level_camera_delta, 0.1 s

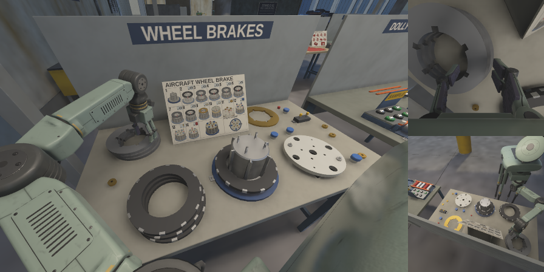R -269 424 516, -11 99 4, 93 12 -34, 68. Base. Head -34 40. Camera 507, 0 64 77, 100 0 0

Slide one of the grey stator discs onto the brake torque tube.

R500508501500500499494 E500500
